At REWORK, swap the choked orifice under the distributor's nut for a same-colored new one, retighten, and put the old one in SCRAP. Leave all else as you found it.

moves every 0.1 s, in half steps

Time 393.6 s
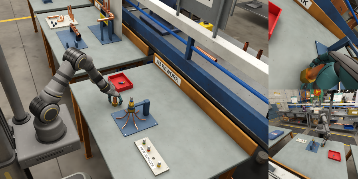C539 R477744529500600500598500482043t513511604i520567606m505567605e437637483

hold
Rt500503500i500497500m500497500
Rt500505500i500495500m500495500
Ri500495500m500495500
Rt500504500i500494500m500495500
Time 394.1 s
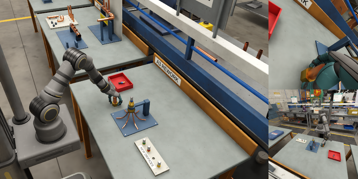C539 R477744529500600500598500482036t513515605i520563606m505563605e437637483

Rt500504500i500494500m500495500
Rt500504500i500494500m500495500
Rt500501500i500498500m500495500
Rt500503499i500497499m500499499
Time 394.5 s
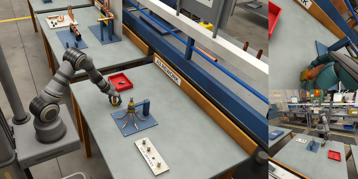C539 R477744529500600500598500482030t513516605i520558606m505558606e437637483

Rt501510498i499495498m500497498
Rt501517496i499492498m500495498
Rt501517496i499492498m500493498
Rt501517496i499491498
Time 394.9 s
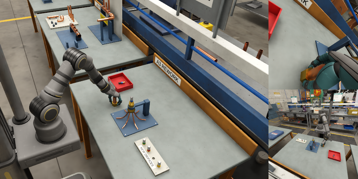C539 R477744529500600500598500482027t513518604i520558605m506558605e437637483

hold
hold
R502476500500494500500t502516496m499493498
R502452498500484500500
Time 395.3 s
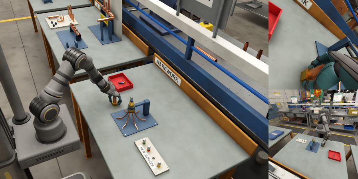C539 R477743529500600500599500484027t512518604i520558605m505558605e437637482

R504420496500466500500
R506400490500448502500
R510384488500422502500
R512378484500404502500
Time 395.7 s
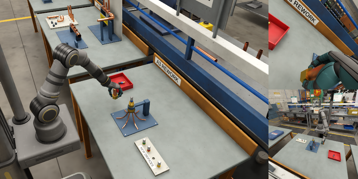C539 R478726528499600500598501518027t513518604i520558605m505558605e432626471

R514390482500406500500
R512408484502420500500e468466415
R512424488502432500500e487482428
R512432488500438500500
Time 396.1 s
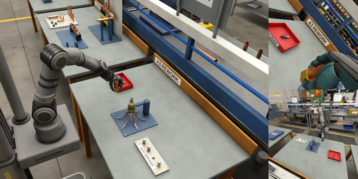C539 R480710525500600500578500562027t513518604i520558605m505558605e425618455

R516436488500438500500
R516440486500436500500
R516442484502436502500e552518417
R521440476502428502500
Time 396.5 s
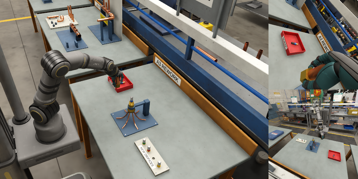C539 R482700523500600499550501586027t513518604i520558605m505558605e429619443

R531438463502410502500
R547442445502394502500
R558458427502384502500
R566478417502382502500
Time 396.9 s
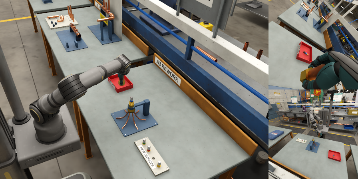C539 R490691513501600500491500600027t513518604i520558605m505558605e447633425

R568494413500384502500
R566506417500392502500
R556516427498406502500
R543526443498424502500
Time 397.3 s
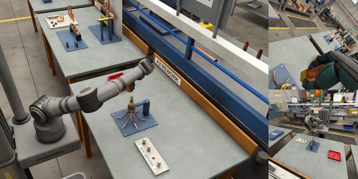C539 R501691499500600501435499576027t513518604i520558605m505558605e461650428

R525534465498446500500
R514536482498466500500
hold
hold
